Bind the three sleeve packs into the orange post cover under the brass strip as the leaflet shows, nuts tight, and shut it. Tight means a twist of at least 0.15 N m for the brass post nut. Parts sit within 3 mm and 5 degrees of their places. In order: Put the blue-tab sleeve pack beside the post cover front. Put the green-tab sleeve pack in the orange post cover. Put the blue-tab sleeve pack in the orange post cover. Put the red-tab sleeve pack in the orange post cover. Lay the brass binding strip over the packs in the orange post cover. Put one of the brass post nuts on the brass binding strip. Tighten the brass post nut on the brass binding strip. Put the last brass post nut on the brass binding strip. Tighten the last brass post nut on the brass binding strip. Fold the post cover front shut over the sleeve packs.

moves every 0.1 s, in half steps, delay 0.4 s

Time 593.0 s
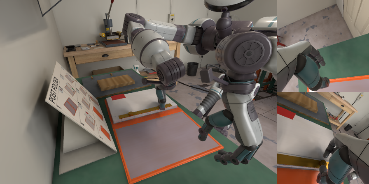C527 R525601406501600500482501598015t524533633i526583635m509554593e493509475 L549582323469590531445456571041t522472653i530412654m506411654e663528311

R497504499499382503500
R498504501498382501500e485468580
R498504501496382501500
R498502501496386501500
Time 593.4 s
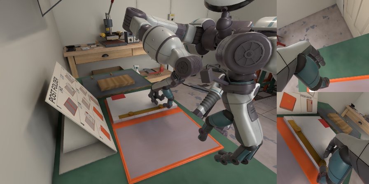C527 R524602406500600501414500552015t524533633i526583635m509554593e494502480 L549582322469590531445456571041t522472653i530412654m506411654e663529311

R498502501496420501500e484496589
R500500500496464500500
hold
hold
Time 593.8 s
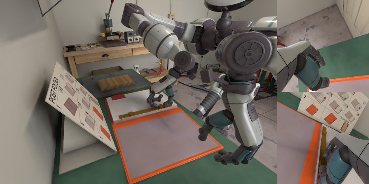C527 R524603406500600502404500471015t524533633i526583635m509554593e490498498 L549582323469590531445456571041t522472653i530412654m506411654e663529311

hold
hold
R498498501t500502500i500497500
R497498499500502500500t501504500i501495500
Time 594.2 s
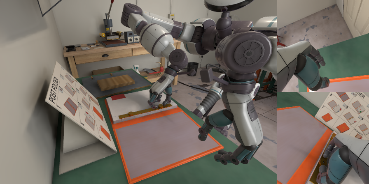C527 R524603406500600500410500456015t524533633i526583635m509554593e489498503 L549582322469590531445456571041t522472653i530412654m506411654e663529311

R499500498500504500500
R500500500500506500500t500499500i500495500
R500500500500506500500i500495500
R499502498502510499500i500495500
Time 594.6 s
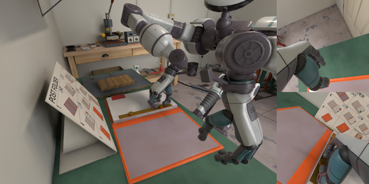C527 R523603406500600500410500457012t524535633i526581635m509554593e489498504 L549582323469590531445456571041t522472653i530412654m506411654e663529311

R500502500502518499500i501495500
R502500499500530500500i500499500
R503502501500562500500t500503499i500498498m500500499e512506434
R503504501502594499500i500498498m500500497
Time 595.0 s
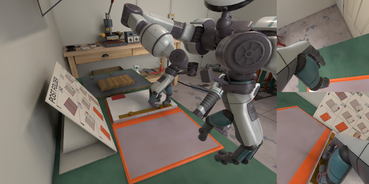C527 R523603406500600500408500461010t524534633i527575635m509554593e489498502 L549582323469590531445456571041t522472653i530412654m506411654e663529311

R504502499502612499500t501504499i501497498e519524401
R504502499502616499500i501496499m500500497e522518411
R504504499504616499500m500500497e531494418
R503504497504616499500i501495498
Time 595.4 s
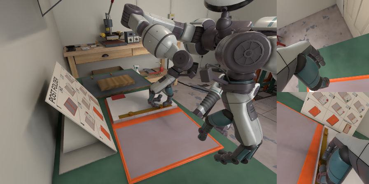C527 R523603407501600499400501503008t524535633i527574635m509554592e491500491 L549582323469590531445456571041t522472653i530412654m506411654e663529311

R500504496504616500500m500500498e509522460
R500504496504616499500t501502499i501493497m500500498
R499504496503616497500e491532499
R498504494501616497500t500503499i501492496m500500498
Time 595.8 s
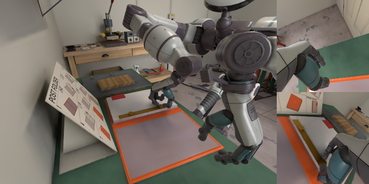C527 R525603407500600498435501576008t524537633i527575636m509554588e495502476 L549582323469590531445456571041t522472653i530412654m506411654e663529311

R496504495501616497500e480526533
R496504495501616497500t500504499i501491496m500501498
R494504496501616497500e467532572
R493504498499616498500t501505498i502490495m500501498
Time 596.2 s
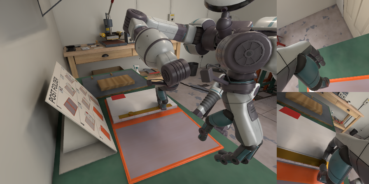C527 R525603406499600500513501599007t524537632i527575636m509554586e494508475 L549582323469590531445456571041t522472653i530412654m506411654e663529311

R491504499499616496500
R491504499497616497500t501507498i502489494m500500498e478500606
R492504501497616497500e484486613
R492504503497616497500i503487494e492472616
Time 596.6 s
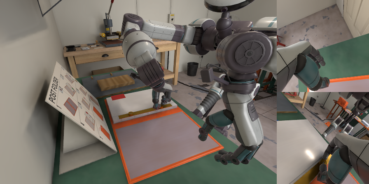C527 R526603405499600501582501557008t524537632i526575636m509555584e488512488 L549582323469590531445456571041t522472653i530412654m506411654e663529311

R491504503497616497500t501508497i503487493m500500499
R493502505497608497500
R495502504497570497500t501509497i502486493m500500498
hold
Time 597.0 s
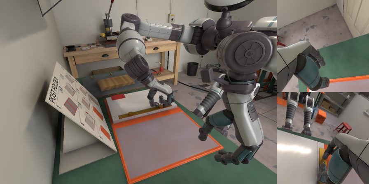C527 R525603405499600501597501477008t524537632i527575636m509555582e485509509 L549582323469590531445456571041t522472653i530412654m506411654e663529311

R497502503497506499500
hold
R499502503498500501500
R500500500500500500500
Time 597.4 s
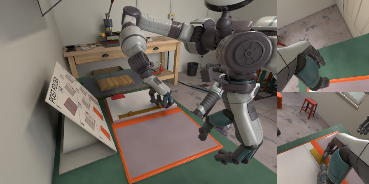C527 R524603405500600501573501432008t525537633i528575636m509555580e487500520 L549582323469590531445456571041t522472653i530412654m506411654e663529311

hold
hold
hold
R499502503498498501500t500508497i501488493m500501499
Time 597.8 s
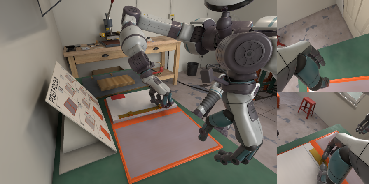C527 R524603405500600501573500432008t525537633i528575636m509555580e487500520 L549582323469590531445456571041t522472653i530412654m506411654e663529311

R499502503498494501500t500503499i500495497
R498502501498488501500t500499500i501500500m500499500
R498500501500478500500i501501500m500499501
R500500500500444500500t500498500
R502496499500406500500t500498500i500501500
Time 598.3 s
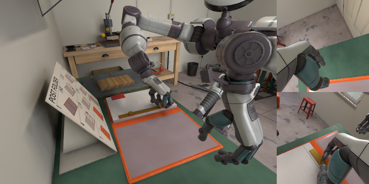C527 R524603405500600500574500432008t525537633i527575636m509556579e487500520 L549582323469590531445456571041t522472653i530412654m506411654e663528311

R502496499502386499500t500497500i500502500e496544403
R501494497503382501500t500495500i499507499m500500503
R504496499503382503500t500497500i499507498m500499507
R506498500503382503500t500500501i499504499m500500507
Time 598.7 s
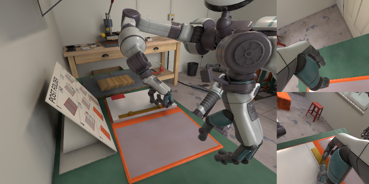C527 R524603405500600499590500457010t525536633i527576637m509555580e485509514 L549582323469590531445456571041t522472653i530412654m506411654e663528311

R504500500503382503500t500502501m500500508e526496392
R502500499503382503500i499499500m500500506
R502500499501382504500m500500505e529480423
R503500501501382504500
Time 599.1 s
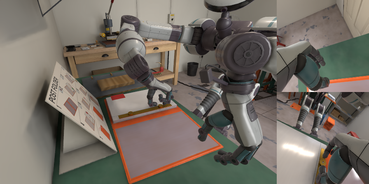C527 R525602405500600499592500539017t525531633i527583635m509554585e487514493 L549582322469590531445456571041t522472653i530412654m506411654e663529311

R503498501502382506500e524470455
R501498502500382506500
R499498503500382504500e512468491
R499500503500382504500
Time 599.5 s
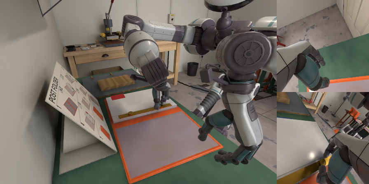C527 R525602406502600499531501595015t524533634i526583635m509554592e492511478 L549583322469590531445456571041t522472653i530412654m506411654e663529311

R498502501500382504500e501462525
R498504501499382503500
R498504501499382503500e491464561
R498502501497382503500
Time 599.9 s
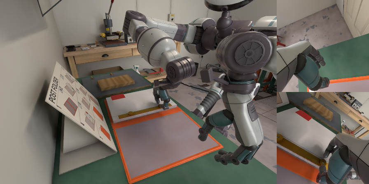C527 R525601406501600500449501586015t524533634i526583635m509554593e494506476 L549582323469590531445456571041t522472653i530412654m506411654e663528311

R497502499496382501500e481474603
R498504501496390500500
R498502501496428500500
hold
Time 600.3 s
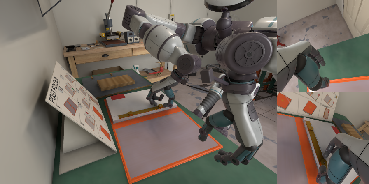C527 R524603406500600501402500518015t524533634i526583635m509554593e492499488 L549582322469590531445456571041t522472653i530412654m506411654e663529311

R501500497497494499500
hold
hold
R499498503t500501500i500498500
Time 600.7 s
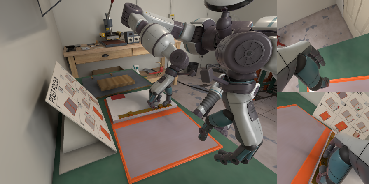C527 R523603406500600501410500457015t524533634i526583635m509554593e489498503 L549582323469590531445456571041t522472653i530412654m506411654e663529311

R497498503500502500500t500504500i501495500
R497500503500504500500
R500500500500506500500t500502500i501495500
R500500500500508500500t499498499i500495500
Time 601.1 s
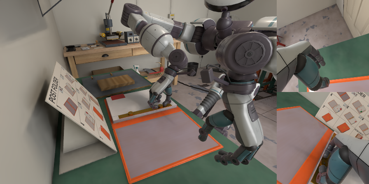C527 R523603406500600500410500456015t524533634i526583635m509554593e489498504 L549582323469590531445456571041t522472653i530412654m506411654e663529311

R500502500500510500500i500495500
R500502500500516500500i501495500
R500502500500528500500t500504499i500497498e506498466
R503502501500558500500i500498498m500500498
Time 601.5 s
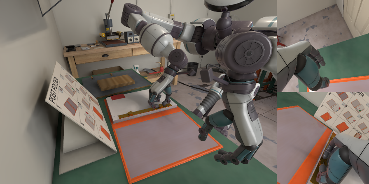C527 R523603406500600500409500459010t525535634i527577635m509554593e489498503 L549582323469590531445456571041t522472653i530412654m506411654e663529311

R505502502502586499500i500498498m500500497e515512413
R504504499502598499500t501504499i501497499m500500497
R504504499502602499500t501504499i501495499m500500497e519526414
R506504498504602499500i501494498e526506420
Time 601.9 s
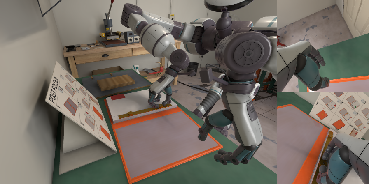C527 R523603407500600499403500475009t524534633i527573635m509554593e490498496 L549582323469590531445456571041t522472653i530412654m506411654e663528311

R505504496504598499500t501504499i501493498m500500498e529492429
R505504496504582500500t501505498i501493497
R503504497502564499500i501492496m500500499
R503504497502554499500t501506498i501491496m500500499e502518482
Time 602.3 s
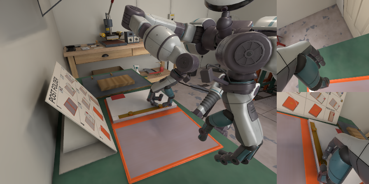C527 R524603407500600498410501544008t524537633i527575635m509555589e494501480 L549582323469590531445456571041t522472653i530412654m506411654e663529311

R503504497502552499500
R502504495502550499500t501507498i502490496m500500499
R502504495501550497500i502489495m500500499e498516494
R502504495499552498500
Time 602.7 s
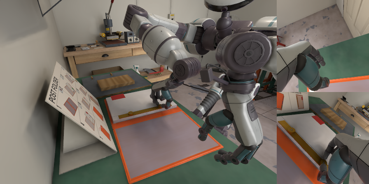C527 R524603407500600499447501585007t524537633i527575636m509555587e496503474 L549582323469590531445456571041t522472653i530412654m506411654e663529311

R500504496500552500500t501508497i502488494m500500499
R500504496502550499500
R500504496501550497500t501509496m500500498
R500504494499552498500t501510496i502487493e492508514
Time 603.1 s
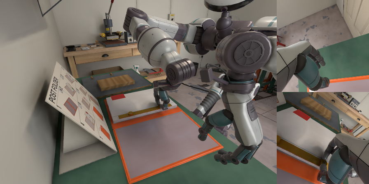C527 R525603406500600500481500598007t524537633i527575636m509555586e495506474 L549582323469590531445456571041t522472653i530412654m506411654e663529311

R500504494499552498500
R500504494500552500500t502511496i503486493
R499504496499552498500
R499504496499552498500t501512495i503485492m500500499
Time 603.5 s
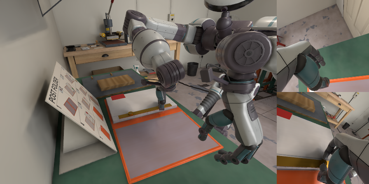C527 R525603406500600500518500598007t524537633i527575636m509555585e494508476 L549582323469590531445456571041t522472653i530412654m506411654e663528311

R497504497499552498500
R497504497499552498500t501513494i502484491m500500499e484520538
R496504495499550498500
R494504496499550498500t502514494i503483491m500500499
